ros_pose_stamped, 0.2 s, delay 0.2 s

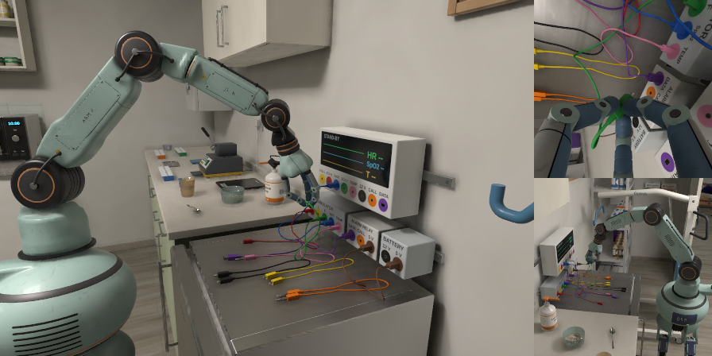R -174 -631 199, -4 -37 -93, -18 -91 37, 8, tips 0 -13 146, 7 4 144, -13 8 146. Base. Camera -951 -199 483, 90 -36 -24, -37 -93 0
pose: {position: {x: -0.1744, y: -0.6308, z: 0.1995}, orientation: {x: 0.977, y: -0.093, z: -0.003, w: 0.191}}
gripper: {position: 0.0084}
thumb: {thumb_x: 0.0000, thumb_y: -0.0130, thumb_z: 0.1460}
index: {index_x: 0.0075, index_y: 0.0041, index_z: 0.1435}
middle: {middle_x: -0.0127, middle_y: 0.0080, middle_z: 0.1465}
base: {forward: 0.0000, left: 0.0000, turn_left: 0.000}

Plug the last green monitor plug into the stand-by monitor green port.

pose: {position: {x: -0.1443, y: -0.6644, z: 0.2183}, orientation: {x: 0.912, y: -0.290, z: 0.074, w: 0.281}}
gripper: {position: 0.0000}
thumb: {thumb_x: 0.0000, thumb_y: -0.0091, thumb_z: 0.1440}
index: {index_x: 0.0089, index_y: 0.0052, index_z: 0.1436}
middle: {middle_x: -0.0098, middle_y: 0.0030, middle_z: 0.1435}
